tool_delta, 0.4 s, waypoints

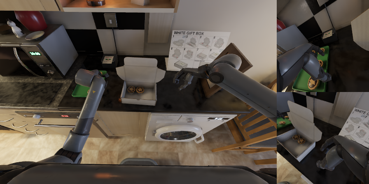R 224 425 381, -39 91 -17, -18 11 98, 36, tips 17 21 124, 26 73 124, 6 73 125, -13 41 66. L -251 503 478, 9 97 20, 39 15 -91, 47, tips 17 -3 124, 27 -89 125, 6 -44 74, -13 -40 67. Base. Head 1 52. Camera 589, 0 79 61, 100 0 0

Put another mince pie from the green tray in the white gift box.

R500500500500500500499t499501499i500499500m500500500r500500500 L446442523494517454501t500500500i500500500m500500500r500500500 B500500500
